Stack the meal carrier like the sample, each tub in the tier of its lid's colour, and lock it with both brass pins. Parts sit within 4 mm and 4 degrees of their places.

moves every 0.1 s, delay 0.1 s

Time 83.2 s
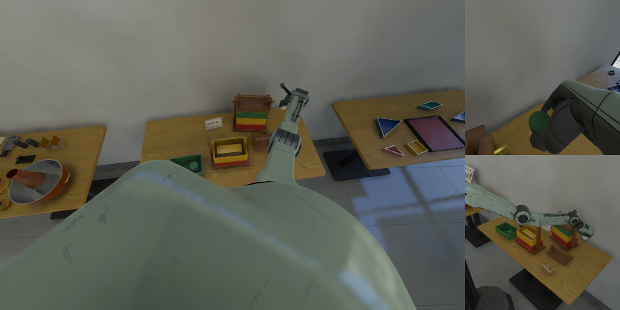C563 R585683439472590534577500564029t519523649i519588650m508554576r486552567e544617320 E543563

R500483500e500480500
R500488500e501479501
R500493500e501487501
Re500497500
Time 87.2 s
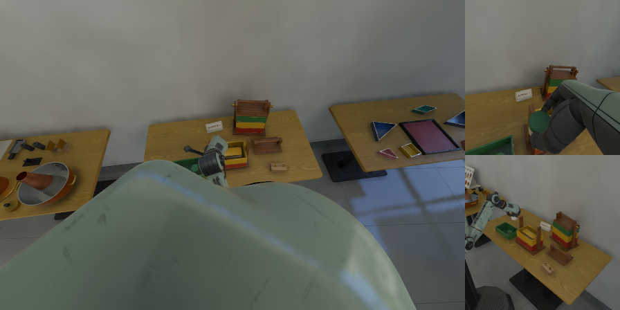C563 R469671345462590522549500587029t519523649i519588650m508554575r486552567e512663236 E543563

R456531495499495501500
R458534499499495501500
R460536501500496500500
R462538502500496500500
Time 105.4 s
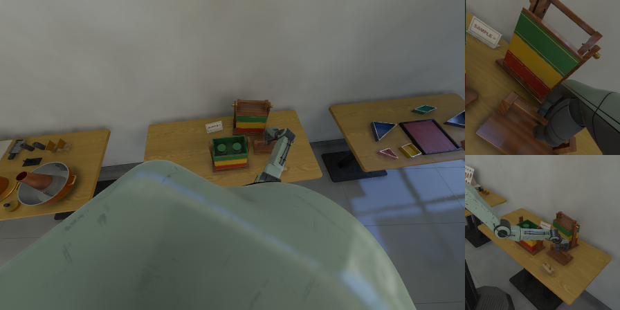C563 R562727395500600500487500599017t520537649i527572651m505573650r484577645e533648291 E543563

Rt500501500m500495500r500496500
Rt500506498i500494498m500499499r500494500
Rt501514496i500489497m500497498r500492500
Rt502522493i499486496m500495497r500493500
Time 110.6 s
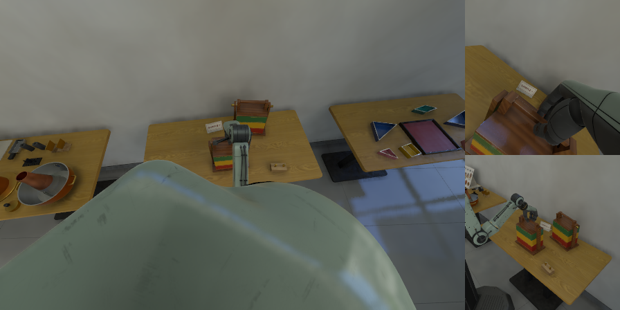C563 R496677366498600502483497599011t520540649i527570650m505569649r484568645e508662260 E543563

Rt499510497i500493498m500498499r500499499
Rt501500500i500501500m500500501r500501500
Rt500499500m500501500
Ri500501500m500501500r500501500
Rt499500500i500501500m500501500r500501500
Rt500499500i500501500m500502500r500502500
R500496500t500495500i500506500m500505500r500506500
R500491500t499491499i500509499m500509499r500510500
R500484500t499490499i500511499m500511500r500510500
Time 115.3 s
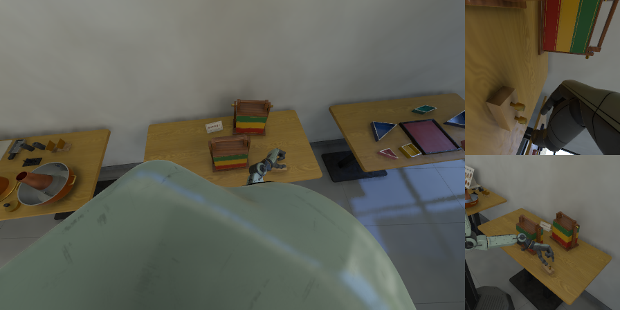C563 R580720352585553496505500600023t520527649i520585650m508553590r486549580e508664243 E543563

R503504499500500498500
R500500500
hold
Rt500502500
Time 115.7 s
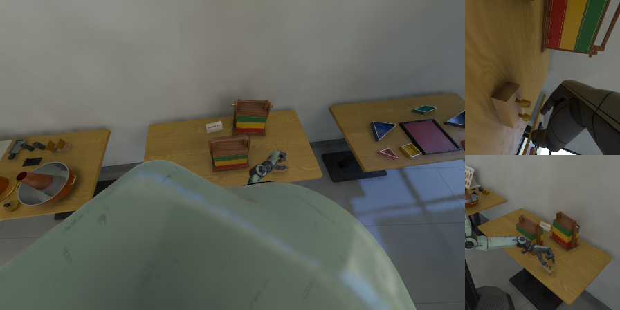C563 R582721351587550496505499600023t520527649i520586650m508553590r486549580e509664244 E543563

R500506499t500506500i500497500
R500515499t500506500i501496500
R500518499t500505500
R500516500t499505500i500496500
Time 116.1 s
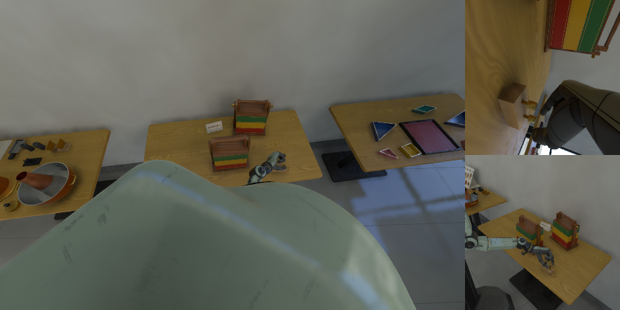C563 R582726351587550496505500600017t520532649i520583650m508553590r486549580e509664245 E543563

R500510500t500504500i500496500
Rt500504500i500496500
Rt500505500i500496500
R500500499i500496500
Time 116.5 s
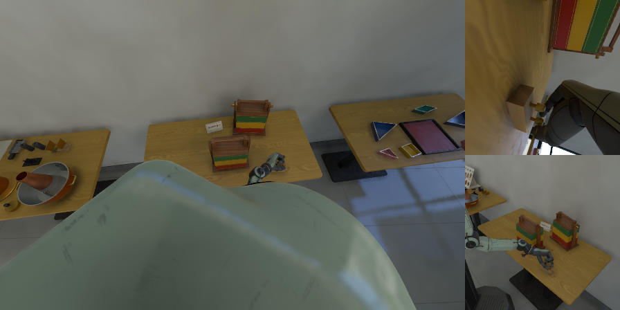C563 R582729351587550496505499600010t520537649i521579650m508553590r486549580e509664247 E543563

Rt500505500i501496500
Rt500505500i501495500
Rt500505500
Rt500501499i500499499
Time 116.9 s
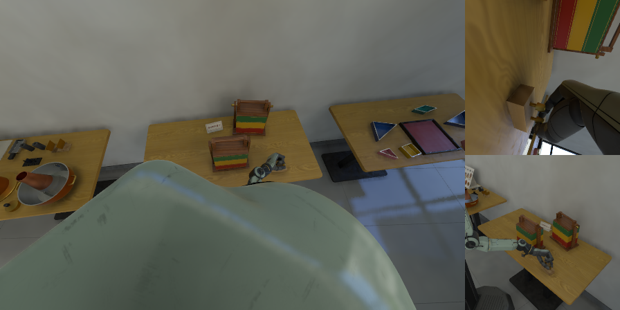C563 R582729350587550496505499600003t520542649i521575650m508553590r486549580e509664246 E543563

Rt501507497i501493497m500500498r500500498
Rt502514495i502486496m500499496r500500496
Rt502518494i502484495
Rm500500496r500500496
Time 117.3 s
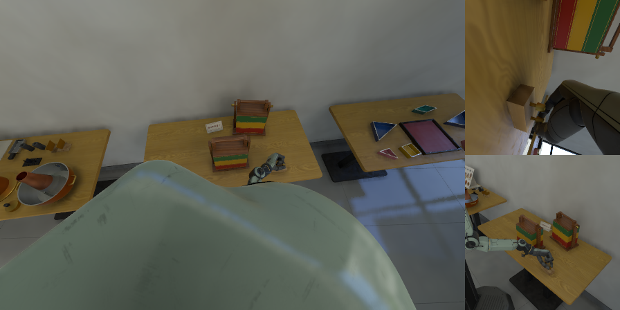C563 R582729350587550496505499600001t520543648i522573649m508553588r486549578e509664246 E543563

Ri502484495m500500496r500500497
R500494500m500500496r500500497
R500484500m500500496r500501497
R500478500m500500496r500501497
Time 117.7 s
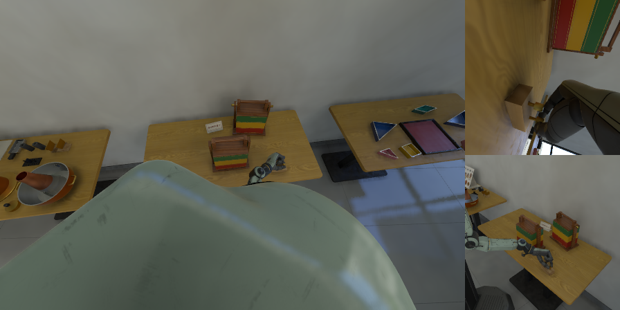C563 R582727350587550496505499600000t520543648i521572650m508552582r486549573e509664246 E543563

R500476500499500501500
R498477502499500505500m500500496r500501497
R494480505499501510500
R491482507498500513500
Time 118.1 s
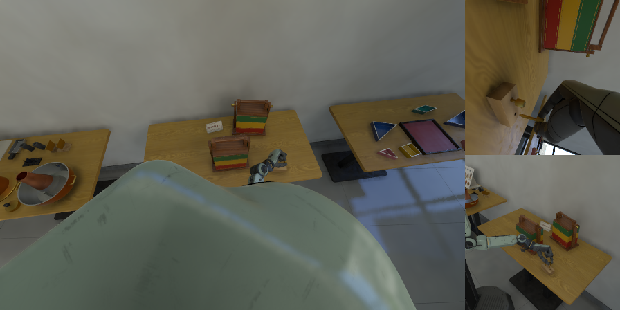C563 R581718351585553496505500600000t519543648i521572650m508552579r486550570e508664243 E543563

R489482508498500515500m500502498r500501498
R489482509498500517500
R489481509497500518500
R489482509497500519500
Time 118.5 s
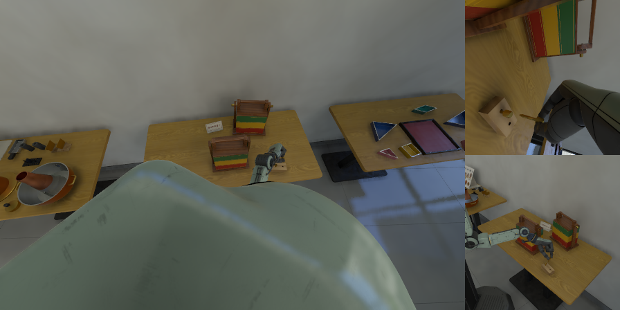C563 R575710354568573494504505600001t519543648i521572650m508554575r486551567e509664246 E543563

R489482509498500519500
R490482509498500518500
R490483509497500518500
R490483509497501519500
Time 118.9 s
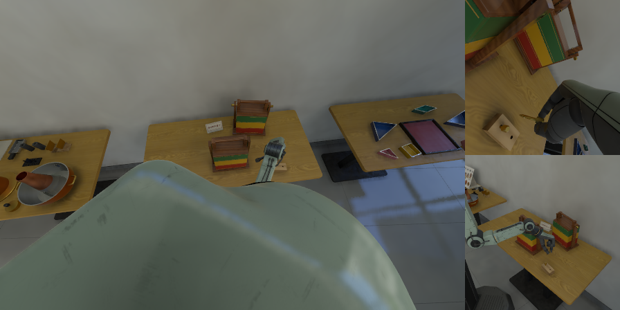C563 R570704358549587492501509600001t519543648i521572650m508555575r486551567e513663254 E543563

R490483509497501519500
R491484508497501519500
R491484508497501519500
R491484508497501519500
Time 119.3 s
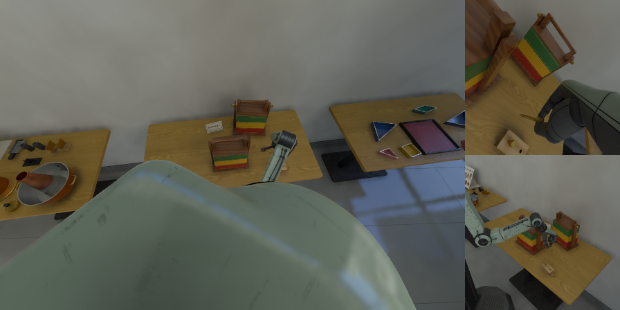C563 R563696362520597488498513599001t519543648i521572650m508555575r486551567e519661264 E543563

R489486509497500519500
R489487509497500518500
R488488509497501518500
R487490509497501519500
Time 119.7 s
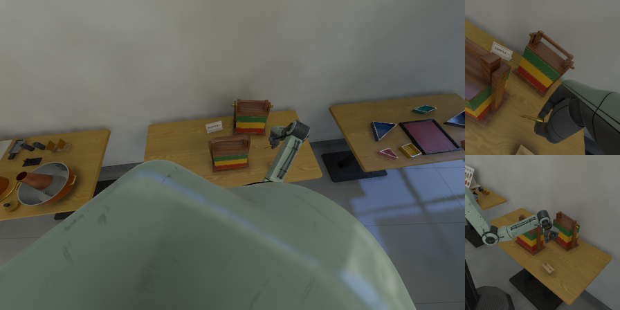C563 R557690365493598484494516598001t519543648i521572650m508555575r486551567e526657274 E543563

R486492510498500519500
R486493510498500518500
R486495509498500517500
R487496507498500515500
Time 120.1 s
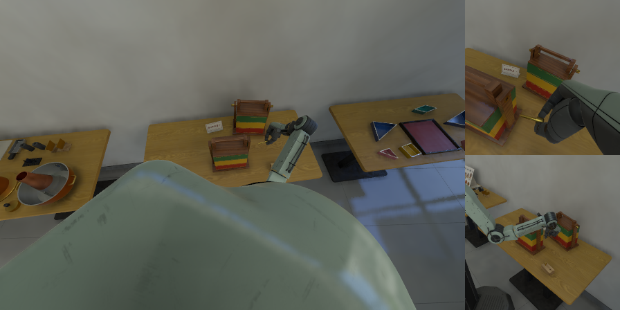C563 R550686370466592480489517598001t519543648i521572650m508555575r486551567e532653281 E543563

R490497505498500511500
R494498504499501507500
hold
R499500500
